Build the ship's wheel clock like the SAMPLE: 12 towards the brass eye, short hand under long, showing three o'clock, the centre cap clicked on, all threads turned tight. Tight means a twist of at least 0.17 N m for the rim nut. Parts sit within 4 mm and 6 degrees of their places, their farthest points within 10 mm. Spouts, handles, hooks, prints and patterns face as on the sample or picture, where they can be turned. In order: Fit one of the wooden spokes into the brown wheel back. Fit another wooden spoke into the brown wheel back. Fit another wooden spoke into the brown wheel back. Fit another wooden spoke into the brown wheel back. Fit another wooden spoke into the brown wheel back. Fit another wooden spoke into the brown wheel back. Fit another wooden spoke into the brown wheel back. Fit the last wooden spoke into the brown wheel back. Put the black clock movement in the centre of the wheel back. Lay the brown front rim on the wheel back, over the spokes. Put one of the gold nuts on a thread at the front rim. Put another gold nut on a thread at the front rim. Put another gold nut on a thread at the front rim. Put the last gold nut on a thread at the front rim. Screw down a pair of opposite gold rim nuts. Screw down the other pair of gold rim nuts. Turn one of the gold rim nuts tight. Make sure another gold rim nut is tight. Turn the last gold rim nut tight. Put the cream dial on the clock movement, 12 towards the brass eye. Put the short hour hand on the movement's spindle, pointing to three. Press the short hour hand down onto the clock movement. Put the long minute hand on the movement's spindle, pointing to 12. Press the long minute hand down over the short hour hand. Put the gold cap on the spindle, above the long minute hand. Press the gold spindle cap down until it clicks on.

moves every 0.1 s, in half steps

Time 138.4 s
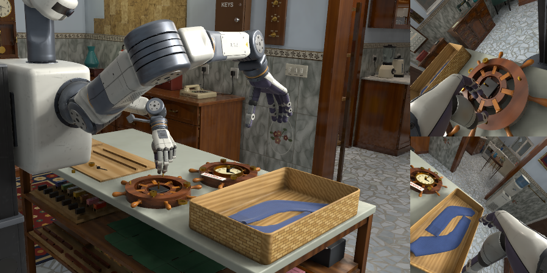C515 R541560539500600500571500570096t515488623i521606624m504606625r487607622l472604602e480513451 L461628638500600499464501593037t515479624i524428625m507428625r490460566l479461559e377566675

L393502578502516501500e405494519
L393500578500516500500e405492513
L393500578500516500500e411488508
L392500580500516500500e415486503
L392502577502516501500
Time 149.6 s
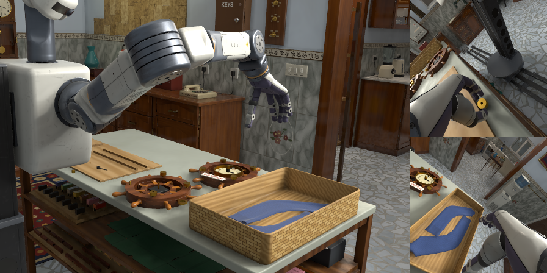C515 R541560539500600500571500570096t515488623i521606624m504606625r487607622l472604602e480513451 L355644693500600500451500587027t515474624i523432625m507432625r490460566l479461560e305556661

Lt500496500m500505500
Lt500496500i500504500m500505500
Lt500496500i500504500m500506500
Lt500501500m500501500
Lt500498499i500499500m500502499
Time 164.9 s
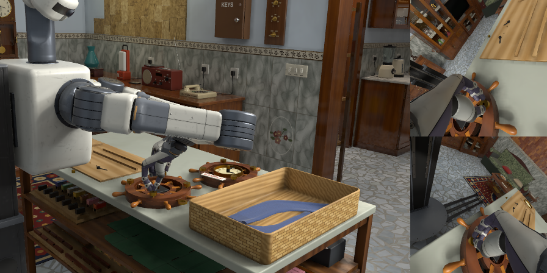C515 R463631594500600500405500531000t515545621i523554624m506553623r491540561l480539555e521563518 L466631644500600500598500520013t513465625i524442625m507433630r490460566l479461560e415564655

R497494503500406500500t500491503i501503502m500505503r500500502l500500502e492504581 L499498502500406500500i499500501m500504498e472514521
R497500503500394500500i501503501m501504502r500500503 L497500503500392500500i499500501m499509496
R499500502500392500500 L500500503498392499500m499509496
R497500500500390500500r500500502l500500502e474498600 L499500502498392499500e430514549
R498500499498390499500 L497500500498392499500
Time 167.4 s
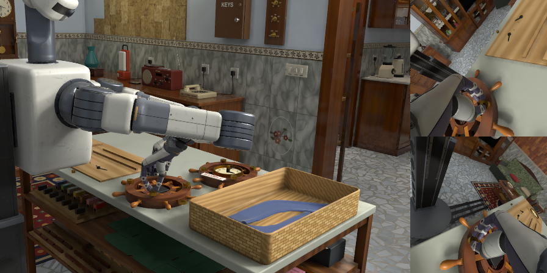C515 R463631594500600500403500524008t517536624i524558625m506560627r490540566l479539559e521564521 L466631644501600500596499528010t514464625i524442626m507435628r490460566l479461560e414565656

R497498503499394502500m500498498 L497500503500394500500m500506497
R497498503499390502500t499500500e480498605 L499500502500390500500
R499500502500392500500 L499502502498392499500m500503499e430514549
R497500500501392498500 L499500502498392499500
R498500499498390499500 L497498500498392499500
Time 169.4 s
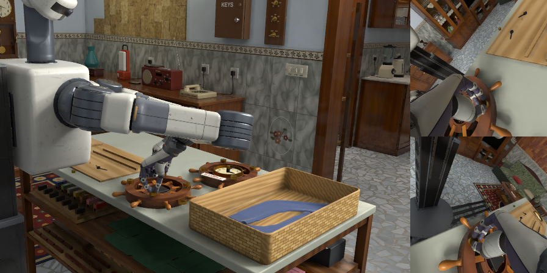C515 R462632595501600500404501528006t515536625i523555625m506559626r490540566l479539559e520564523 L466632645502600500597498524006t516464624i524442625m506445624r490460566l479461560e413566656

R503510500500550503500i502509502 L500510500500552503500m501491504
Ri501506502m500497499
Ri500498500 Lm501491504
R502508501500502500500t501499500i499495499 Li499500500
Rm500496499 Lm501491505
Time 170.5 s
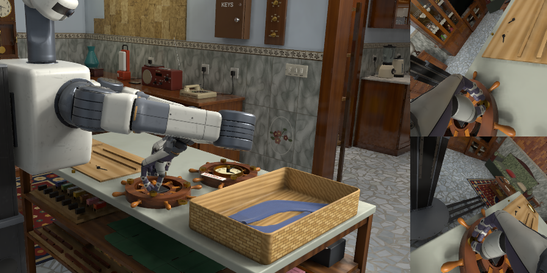C515 R462631594500600500403500523005t516536624i524557625m506555624r490540566l479539559e521563519 L466631644501600500596499528012t514465624i523442625m507434629r490460566l479461560e414564656

R497498503500398500500t499500500m500501500 L499500502499398502500m499507497
R498500506499392502500t499500500m500503501e482502601 L499500504499394502500m499508497
R497500503499390502500 L497500503497390500500
R497500500500392500500 L497500500498392499500m500502499
R497500497501392498500e469492593 L497500500500392500500e410512551
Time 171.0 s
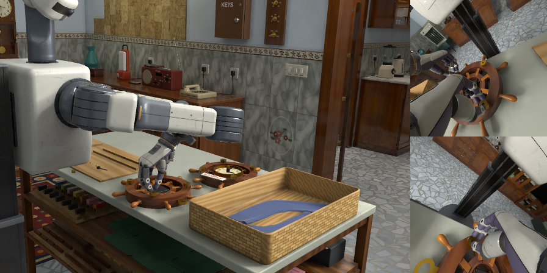C515 R462631595499600500423500436007t515536624i524557625m506557625r490540566l479539559e516565542 L466631645500600500535500594008t515464624i523442625m506442626r490460566l479461560e401569665

R498500499500392497500 L498500499500392500500
R500500500498390499500 L498500499498390499500
R500502500498396499500e466486568 L498502499498398499500e403500537
R500510500500434500500 L497510500498434499500
R500520500500480500500 L498518499500480497500
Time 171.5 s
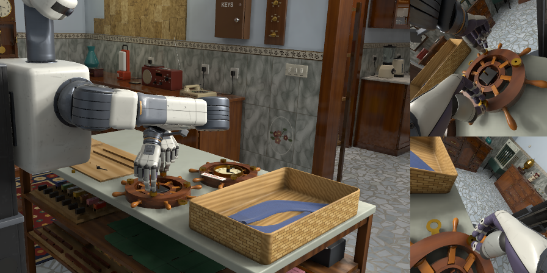C515 R461632595500600500488500401007t515536624i524557625m506558625r490540566l479539559e508562559 L465632645500600499461501592008t515464624i523442625m506442625r490460566l479461560e380570674

R501520498500538500500 L503518497501536498500
R504512501501580498500i500501501e522514456 L503514500503580500500
R505510504500606500500e534518430 L503514503502606501500
R505510504502612501500i501503502e535516418 L500512503502612501500i501497501
R503508503502612501500i501503501e534514410 L500512503502612501500
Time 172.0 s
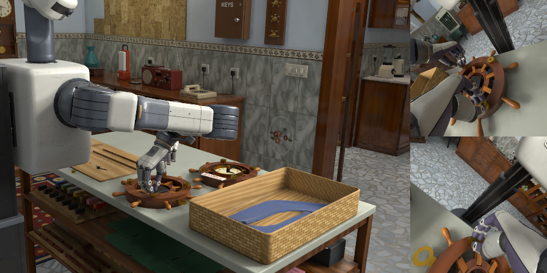C515 R462632595500600500426500433006t514536624i524555625m506558625r490540566l479539559e513565548 L466632644501600499531500595006t515464624i523444625m506443625r490460566l479461560e396570667

R503510500500610500500e531510404 L500512503502612501500
R503510500499610502500i500504501e527508396 L500512503502612501500i501496502m500498501
R503508500500612503500t502500501i500505502e523502392 L500512503502612501500
R504508498502612501500t503500501i501506502e516496397 L502512501503612500500i502495502
R504506498500606500500i501506502e512488409 L502508501503606500500i501498500
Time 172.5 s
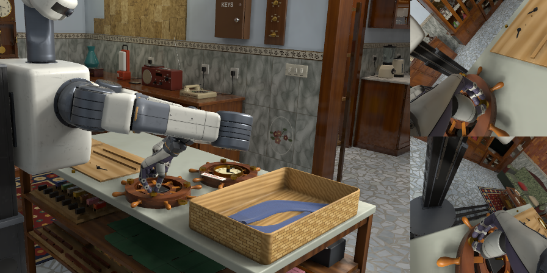C515 R462632595501600500402501519006t513536625i523556625m506559626r490540566l479539559e520565525 L466632644502600499595499532007t516463624i525440627m506444624r490460566l479461560e413566657

R501498498499572502500t504499500i501506502 L502498501502572501500m501496502
R501490498500526503500i501506502 L500490503500524503500i499501499m501495503
R502488501500466503500i500500499m500497499 L500490503500466503500t499501500i499502499
R500492503500422500500t499500500i500497499 L499494502500420500500m499500500e482510516
R496498502500396500500 L499500502500396500500m500502499
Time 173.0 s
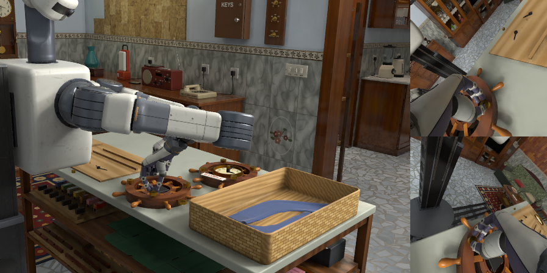C515 R462631594500600500400500507008t516535625i524559626m506557625r490540566l479539559e520564523 L466631644501600500590499544009t515464624i524442625m506440626r490460566l479461560e413565657

R496500502500392500500t498500500i500498500m500501500e483504597 L499500504500392500500m500502499
R497500503500390500500m500501500 L499500502499390502500e436516544
R499500502500390500500 L497500500498392499500
R498500499498390499500e469494593 L497498500498392499500
R498500499498390499500 L497500500498392499500
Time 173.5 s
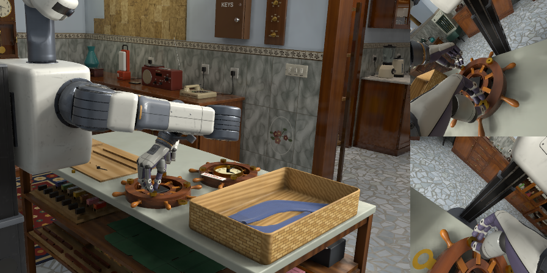C515 R462631594499600500436500423007t515536624i524558626m507558625r490540566l479539559e514565546 L466631645500600500517500599008t515465624i524442625m507442625r490460566l479461560e397569667

R499500502500390497500e466482580 L497500500498390499500e401500546
R499502502501398498500 L498502499498398499500
R500510500500434500500 L498508499498432499500
R500520497500480500500 L500518497498480499500
R504520498500536500500 L501518498501538498500
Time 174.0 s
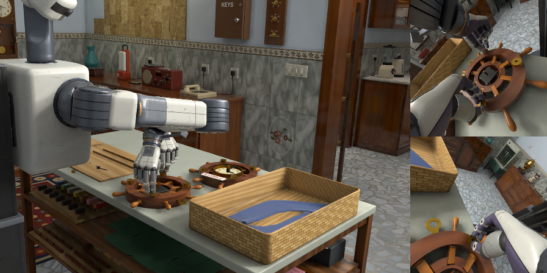C515 R461632595499600500488500401007t515536624i524558626m507558625r490540566l479539559e508563559 L465632645500600499461501592008t515465624i524442625m506443625r490460566l479461560e380570674

R504510501500580500500e522512456 L503512500503582500500
R504510501500604500500e530512437 L504510501502604501500
R503510503500612500500e534514420 L503510500502610501500m500496502
R504510501500614500500t502500500i500503500e534518407 L503508500502612501500t499500500i500501500m500494503
R504510501500614500500i500504501e532512400 L501508498502614501500m500493504
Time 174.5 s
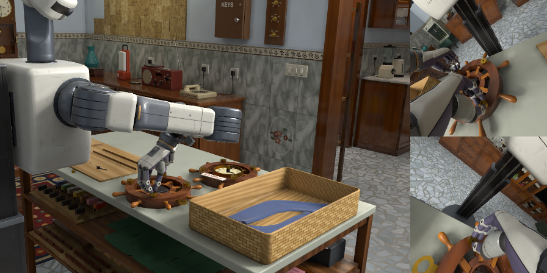C515 R462633595501600500415501448006t513536624i523556624m507558625r490540566l479539559e515566544 L466633645501600500547499588006t516464624i524442625m506446623r490460566l479461560e400570665

R504508498500612500500t503500500e529506395 L501508498500614503500m500492504
R504508498500612503500e522500397 L501508498500612503500
R504508498500614503500i501504501e517496396 L501508498502614501500t499499500m501491504
R503508497500604503500t504500500e510492411 L501508498502604501500m501490505
R501508496499570502500t505500501i501505502 L500508497500572503500m501490505
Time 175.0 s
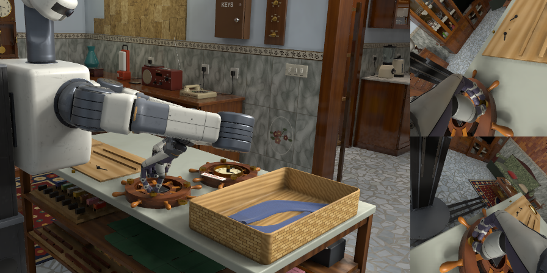C515 R462633595500600500406500535008t513536624i524558625m507559625r490540566l479539559e520565521 L466632645501600500599499517006t515464624i524442625m506445624r490460566l479461560e414565656

Rm500499500 L498508499500532503500m501489505
R500508497499508502500i500500501m500498500 Lt499500500m501489505
Rt505499501i500497499 L499510502i499501500m501488505
R500508497
Rt505499500m500498499
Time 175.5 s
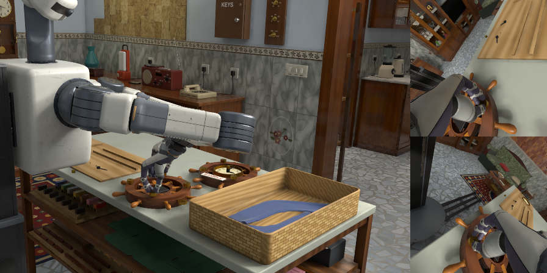C515 R462632595500600500409500540007t514536625i524558626m507559626r490540566l479539559e521564517 L466632645501600500599499511006t515463624i523443625m506444624r490460566l479461560e415564655

R500500497m499497499 L500502500t499501501m501488506
R500494497t505499500 L500494500m501487506
Lt500501500
R501496498t500501500 L497500500i501500500
Rt497501500 Lm500505498
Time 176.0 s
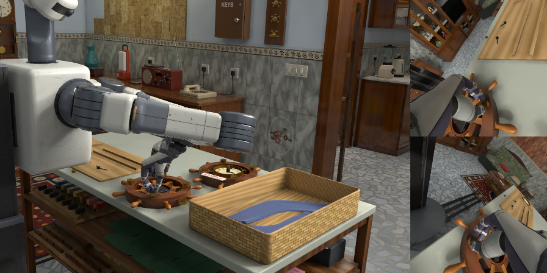C515 R462632594500600500409500541007t518535625i524558626m506556625r490540566l479539559e521564517 L466632645500600500599500510013t514464624i524443625m507432630r490460566l479461560e415564655

R500498500m501501500 Lt501500500m499509496
Rt497500500 Lm499509496
hold
R500500500m500501500
R500498500 L501498498e507486498
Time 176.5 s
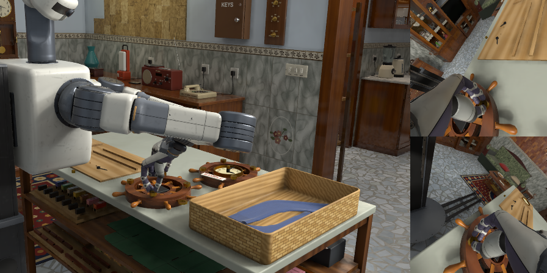C515 R462631594500600500409500541007t515536625i524558626m507557625r490540566l479539559e521564517 L466632645500600500599500510008t515465625i524443625m506442625r490460566l479461560e415564655

R500496500 L503496500e504482498
R502496501501478498500 L503496500500478500500e506490499
R502500501501438498500 L500500500500438500500
R497502503500406500500 L497502503500404500500
R496500505499392502500e486508597 L498502506500392500500e457520535
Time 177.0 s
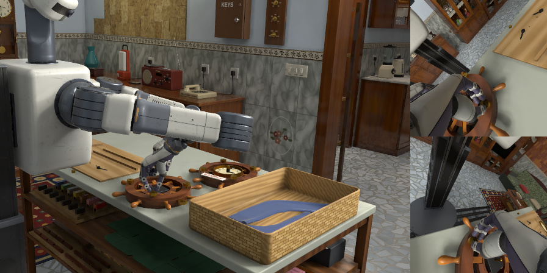C515 R462631594500600500400500497007t515536625i524558626m506558625r490540566l479539559e520565525 L466631644500600500585500553008t515465625i524443625m506442625r490460566l479461560e413564657

R497498503500390500500 L499502504500392500500
R497498500498390499500 L498500499498392499500
R497500497498390499500e471494597 L497500497498390499500
R498500499498392499500 L497498500498390499500
R500502500500390500500e466484583 L499500502498390499500
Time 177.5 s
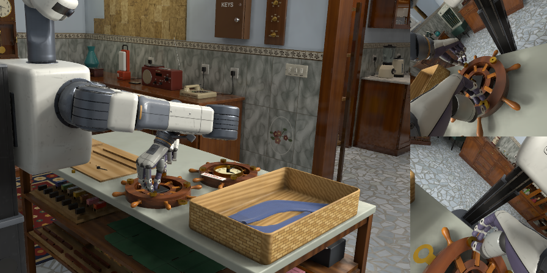C515 R462631594499600500443500418007t515536625i524558626m506558625r490540566l479539559e513565548 L466631645500600500507500600008t515465625i524443625m506442625r490460566l479461560e395568668

R500502500500390500500 L497500500498390499500e398502544
R500506500500412497500 L498506499498414499500
R498514499500452497500 L498514499498452499500
R501520498498508499500 L501520498501508498500
R504514501500562500500 L503516500503562500500
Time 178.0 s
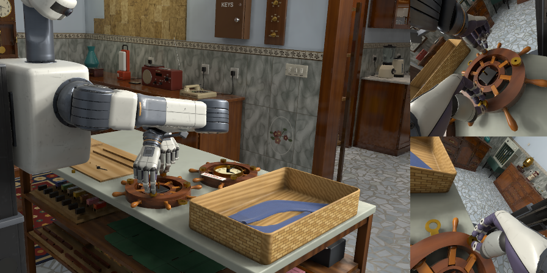C515 R461632594500600500480500402007t514536624i524558625m506558625r490540566l479539559e508564559 L466632645501600500468500595007t515464625i524443625m506444624r490460566l479461560e381569673

R504510501502596501500e531518440 L502514501502596501500e587504465
R504510501500610500500t502499500e535516425 L502512501500610503500e600496455
R504510501499614502500i499500500e533514414 L502512501499612502500i500499500m501496503e600490449
R506508499499612502500t504499500i499501500e533512405 L502512501500612500500t498500500m501495503e592484446
R506508499500612503500e529508400 L503512500502612501500i499500500e584484444
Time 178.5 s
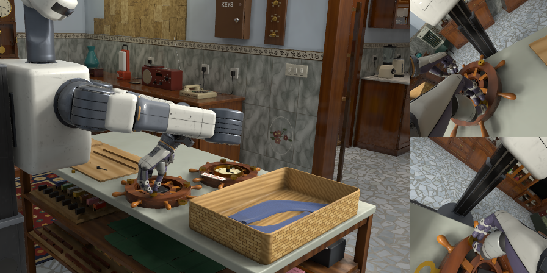C515 R462633595501600500410501456006t512536624i523557625m506558625r490540566l479539559e516566541 L466632645501600500555499583006t516464624i524442625m506445624r490460566l479461560e403567664

R504508498500612500500t505499501i500501501e524504396 L501512498502614501500m500494503e570486448
R504508498500612500500e519500397 L501512498500612503500m500493504e559488452
R505508497499612502500t506499501i501501501e514494400 L501512498500612503500t497501500m500492504e543486463
R504502495500588503500e509490422 L501506498500588503500e527486476
R501492496500548503500t506499501 L501496498500550503500m501491505
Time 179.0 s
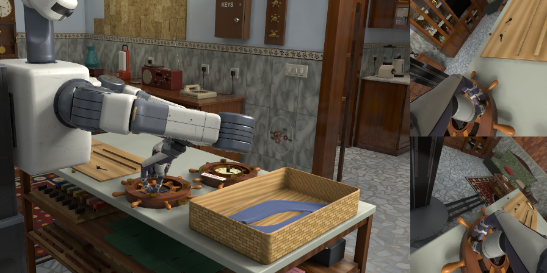C515 R462632594501600500407501537008t516536624i524558626m506560626r490540566l479539559e521565519 L466632644501600500599499514006t514464624i523442626m506444624r490460566l479461560e416562655

R501488498500494503500t504499501 L500490500500494503500m501491504
R500490503499442502500t500499500m500497499 L499494502500442500500t500501500m501492503
R499496504500408500500t497500500 L497498503500408500500t501500500i501500500m500499500e474516523
R496500505500394500500 L497500503500394500500m500505498
R499500502500390500500e481500600 L499500504500390500500t501500500
